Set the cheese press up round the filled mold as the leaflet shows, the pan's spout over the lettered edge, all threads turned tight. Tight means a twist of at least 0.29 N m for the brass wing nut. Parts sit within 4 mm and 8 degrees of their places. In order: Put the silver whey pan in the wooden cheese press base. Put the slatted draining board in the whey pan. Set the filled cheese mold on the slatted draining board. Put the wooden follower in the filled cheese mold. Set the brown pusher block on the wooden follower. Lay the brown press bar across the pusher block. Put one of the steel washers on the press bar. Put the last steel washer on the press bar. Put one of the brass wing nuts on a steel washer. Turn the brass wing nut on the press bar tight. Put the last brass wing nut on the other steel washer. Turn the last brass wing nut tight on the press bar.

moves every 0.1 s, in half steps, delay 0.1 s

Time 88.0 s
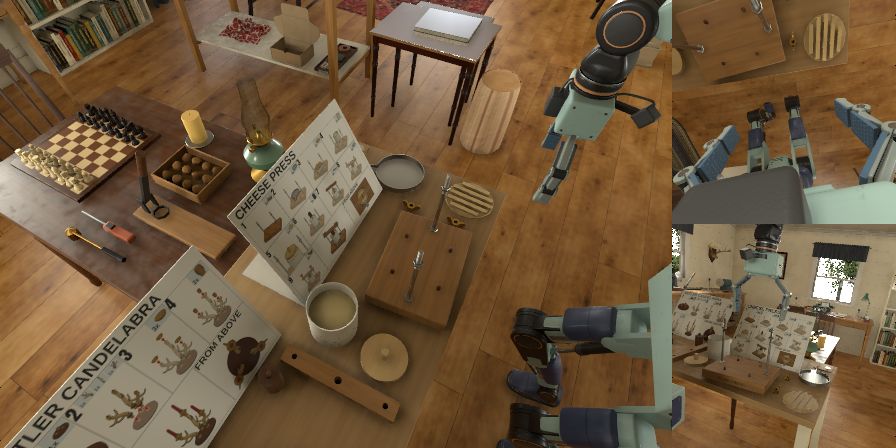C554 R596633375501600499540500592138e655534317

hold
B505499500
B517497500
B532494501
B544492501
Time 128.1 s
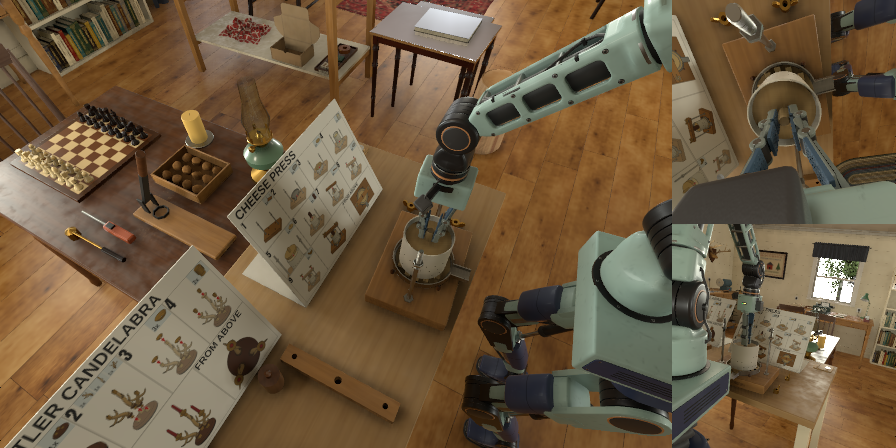C554 R547667367500600500591500459017e605538336

hold
hold
hold
hold
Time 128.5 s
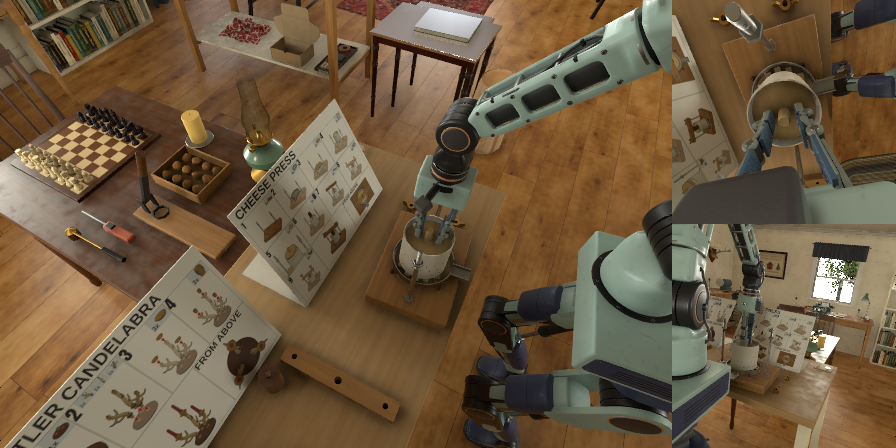C554 R547668367500600500591500459034e605538336

hold
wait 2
R500478500
R497452499
R479434501500498500500
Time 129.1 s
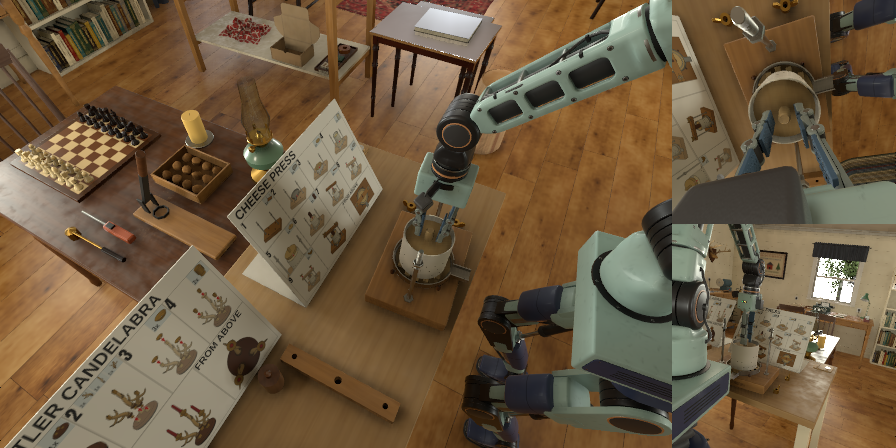C554 R547662367500600500591500459034e608537335

R457430498498494501504
R432444481496490500500
R418464461496488500506
R408488446496488500500
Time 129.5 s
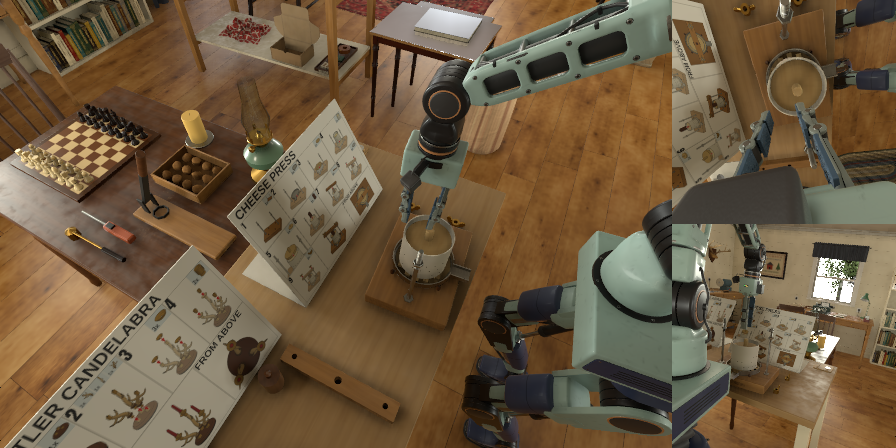C554 R534650363499600498594500465041e605538335

R411504439497490502504
R415516434497490502500
R421522431495490503504
R423528432495490503500
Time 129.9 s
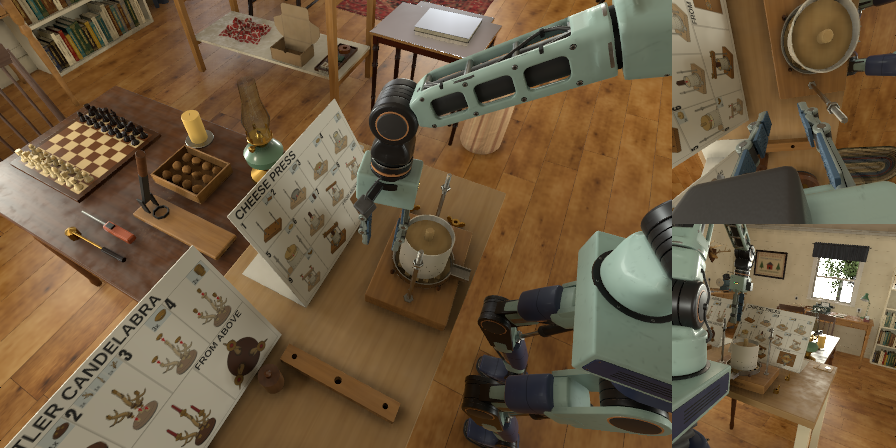C554 R515653349499600495596499472049e592544333

R424532429495490503504
R426536428497492502500
R426536428497492502504
R428536432497492502500
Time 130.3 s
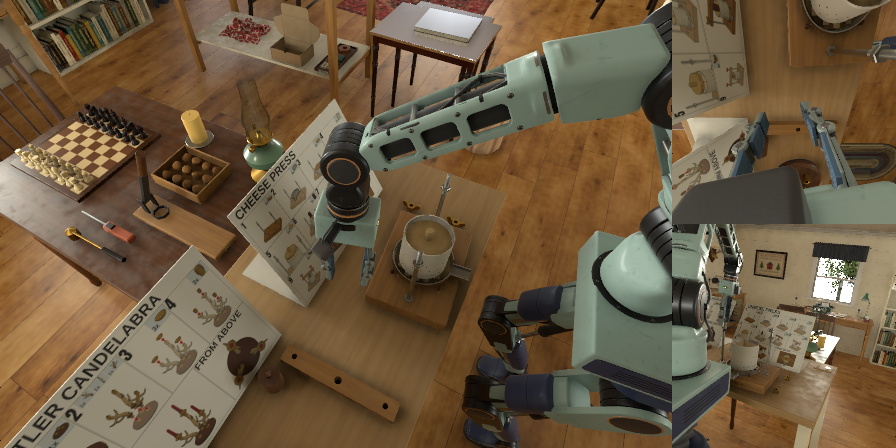C554 R498660334500600492598499479057e577553329

R429538431495492503504
R429538431496490505500
R428538429498490504504
R428538429497492502500
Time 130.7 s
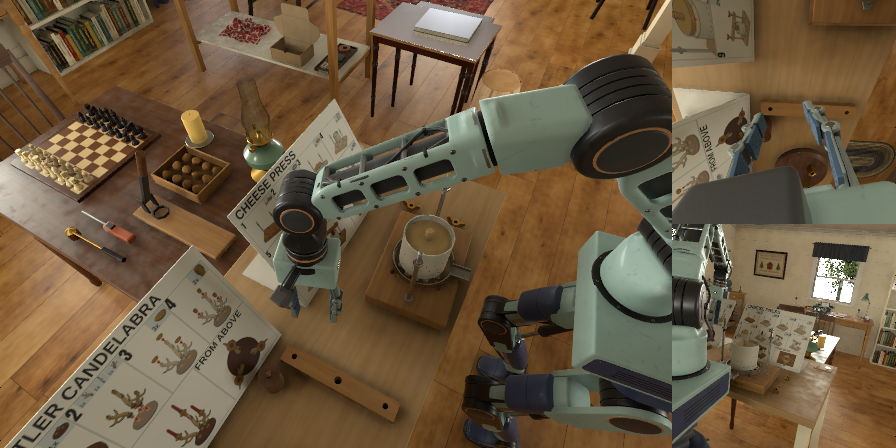C554 R482668319499599490599499486065e564566324

R427538430495492503504
R434534437495492503500
R438532442497494502500
R450526453497494502500
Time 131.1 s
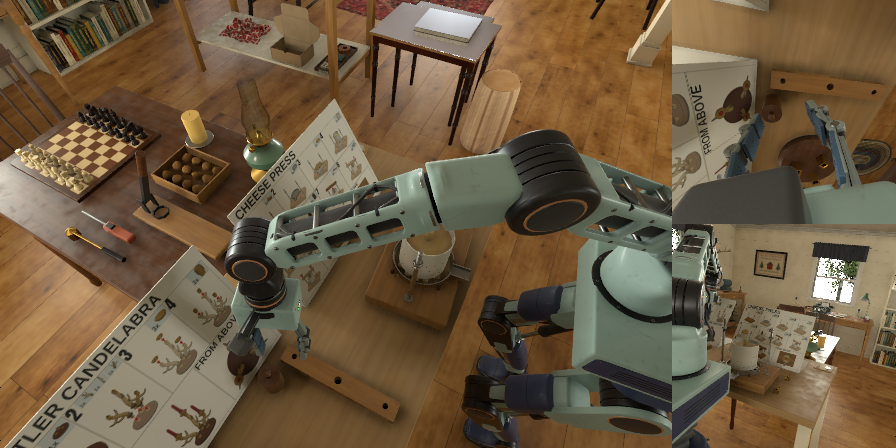C554 R467676305500599487600499492069e553585320

R465518465
R481508484
hold
hold
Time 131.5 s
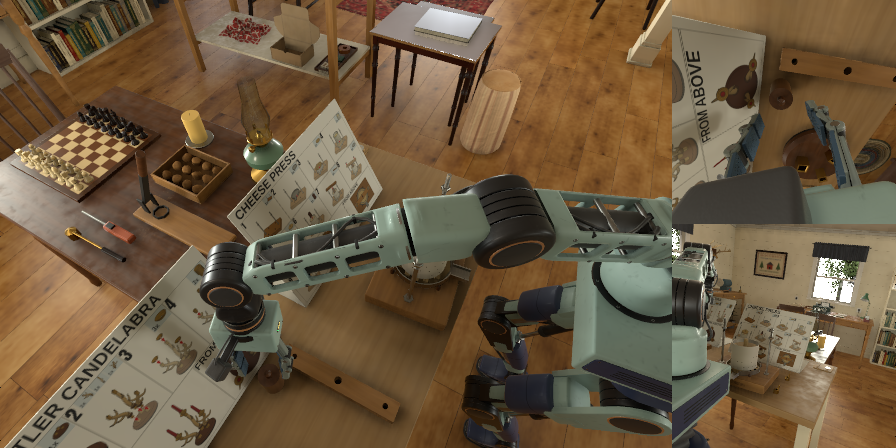C554 R462679300500599486600500494069e549594318

hold
hold
R500518504
R500536507
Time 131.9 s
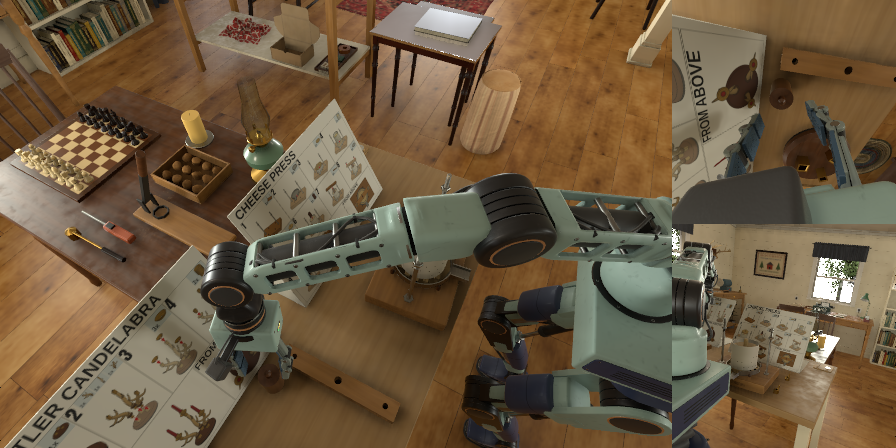C554 R463680301499599486600500494069e549594319

R499544505
R498540501
R498538501
R498540501
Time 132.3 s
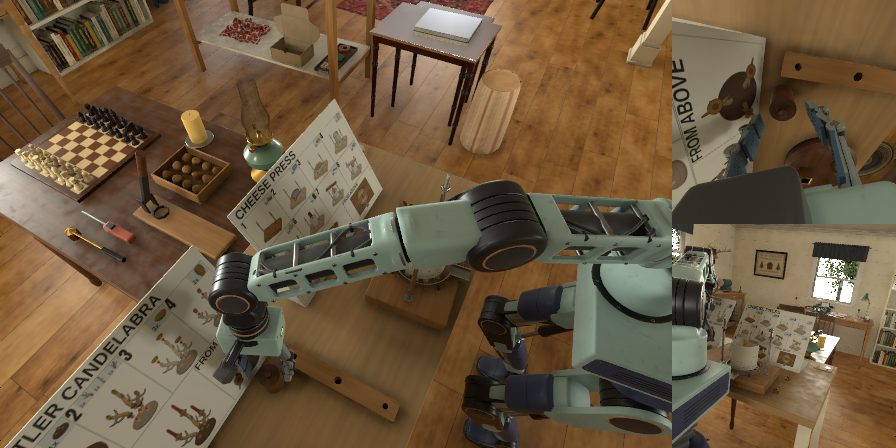C554 R462689301499599486600500494069e548598319

R500538500
R500532500
R500520500
hold
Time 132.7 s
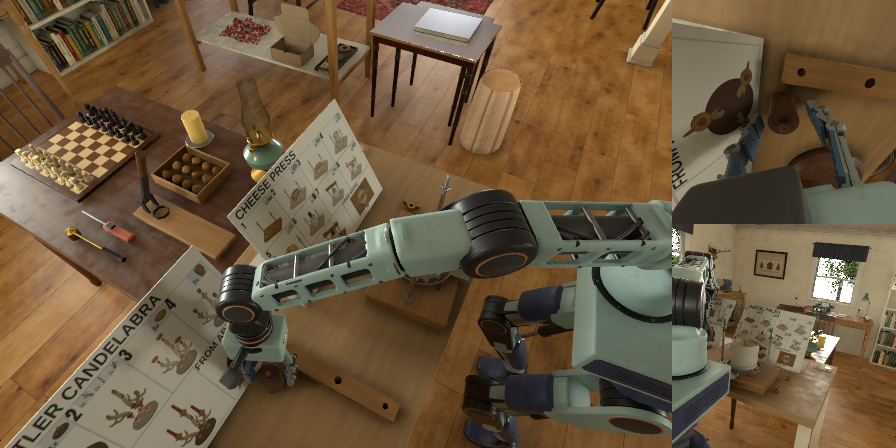C554 R462696301499599486600500494069e547602319

hold
R500498500500500500467
hold
hold
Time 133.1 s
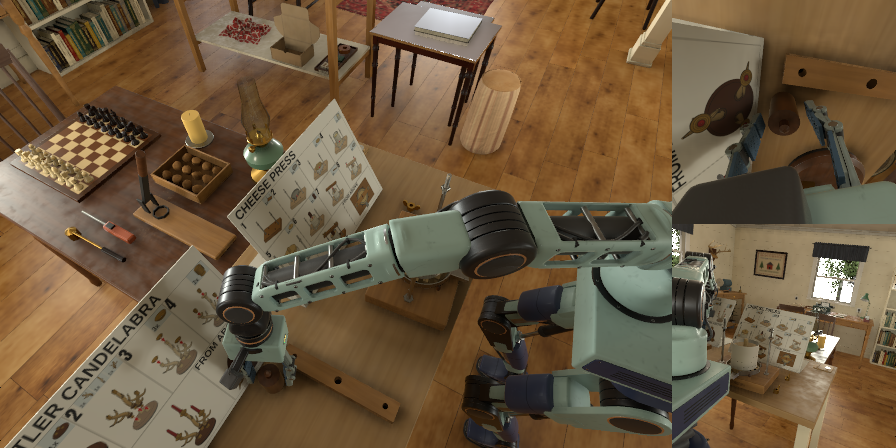C554 R462696301499599486600500494049e547602319

hold
hold
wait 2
R500500500500500500490
hold
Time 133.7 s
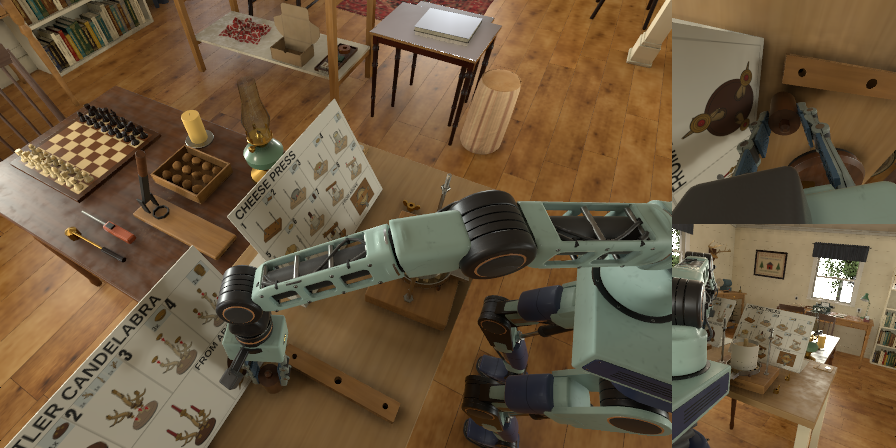C554 R462696301499599486600500494043e547602319

hold
hold
hold
R500476500
R501450502
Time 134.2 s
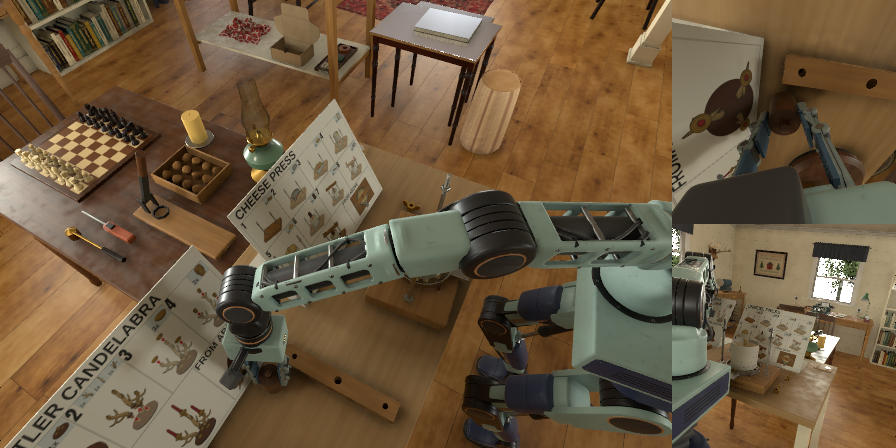C554 R462694301499599486600500494043e547601319

R505422504
R512410509
R526402519
R542404531
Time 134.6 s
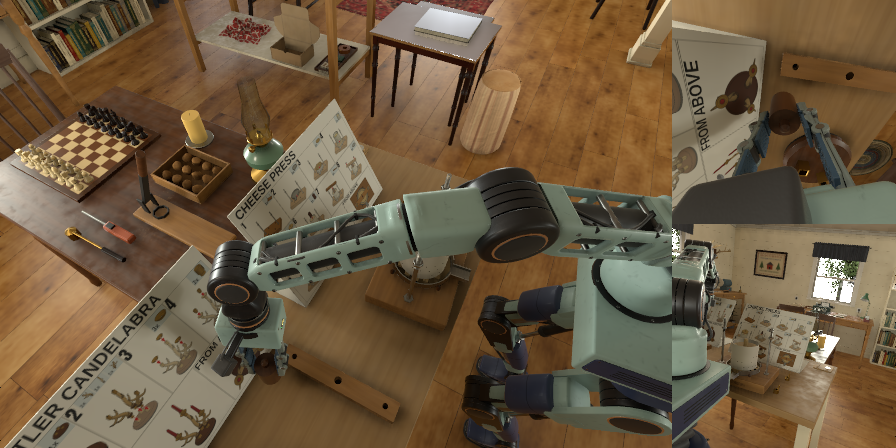C554 R466673305499599486600500494043e552587320

R554416542
R564428550
R572436557
R574442560
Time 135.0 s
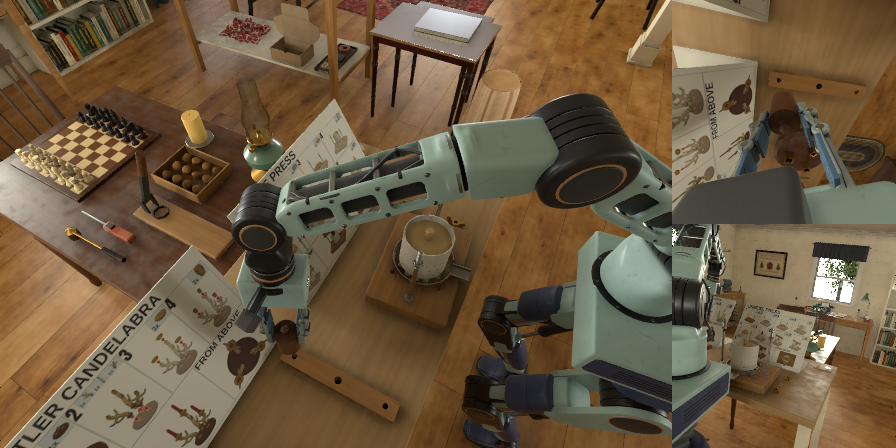C554 R481657316498599486600501493043e565566325

R576452559
R579458564
R582462565
R581466568
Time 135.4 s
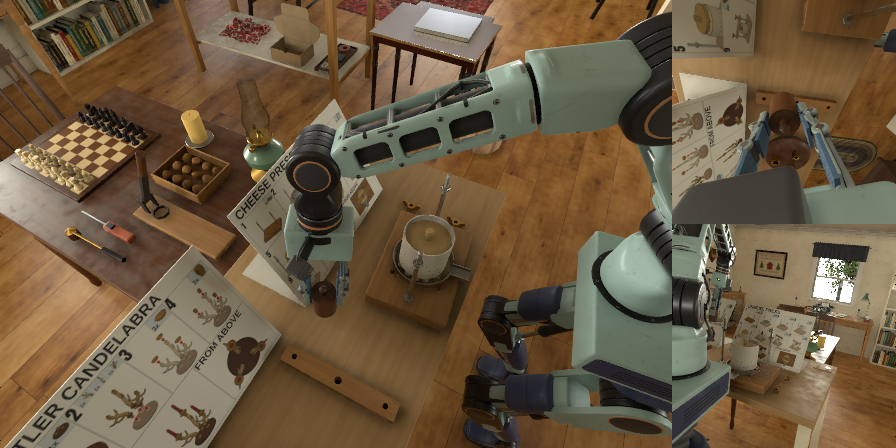C554 R496649327498599486600501493043e580551330

R581470568
R583470567502500499500
R583472567
R585474570501500497500
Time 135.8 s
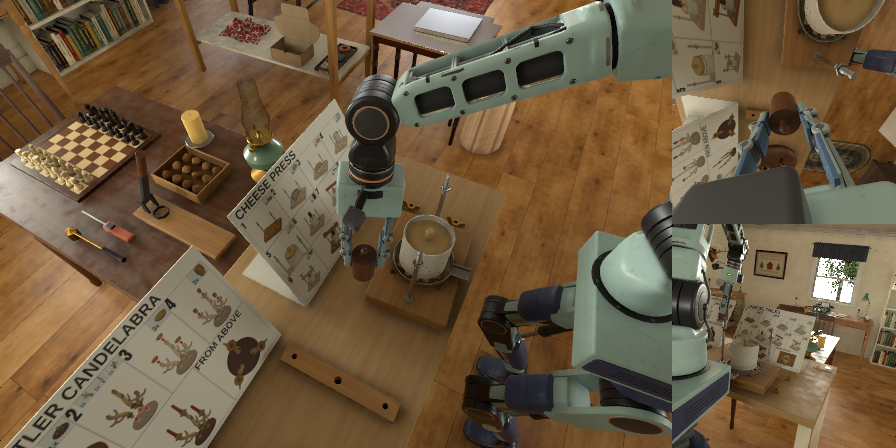C554 R515642342498599486600501493043e597541334

R585478570
R584482568
R585490570
R582502569
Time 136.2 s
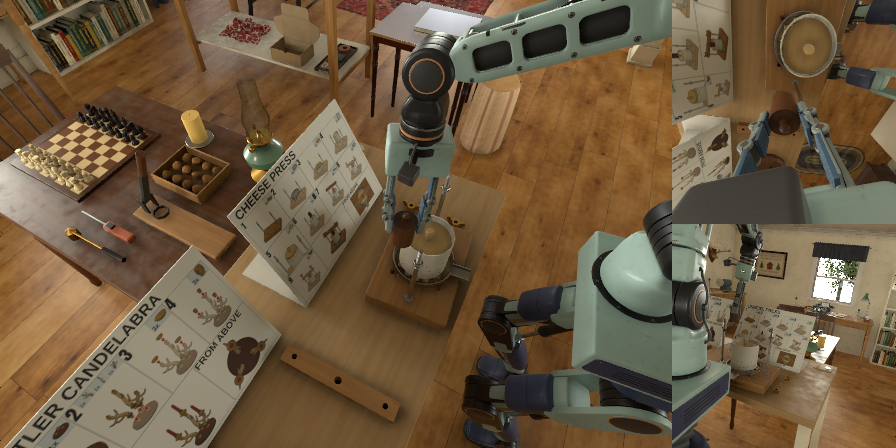C554 R534638356498599486600501493043e611537336

R574524560
R562542551
R536550532502502499500
R516548514
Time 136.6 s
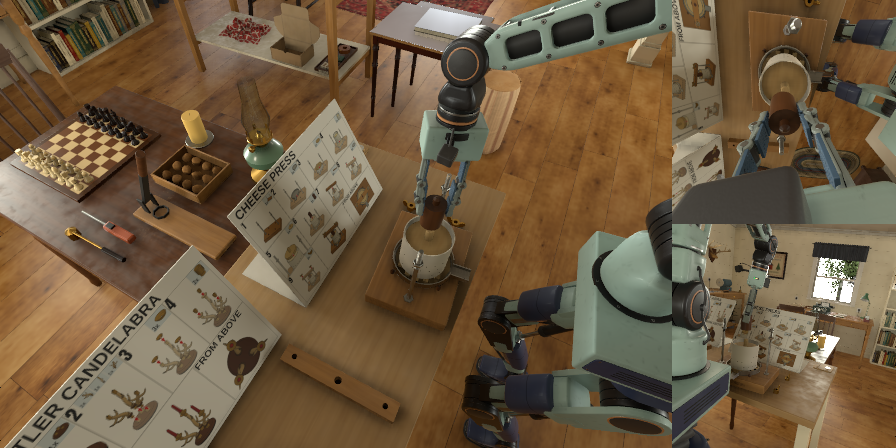C554 R547646367498599485600501493043e615536337

R507530503
hold
R500498500
hold
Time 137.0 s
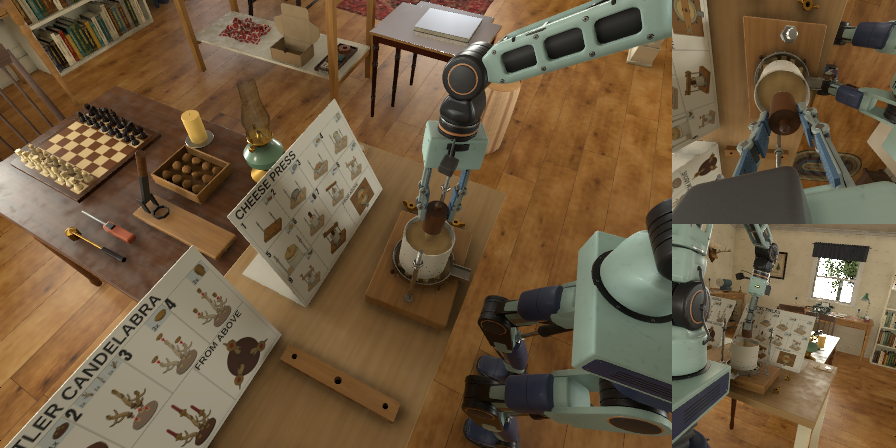C554 R548650367499599486600500492043e614536338

hold
hold
R499510498
R499520498
R499520498
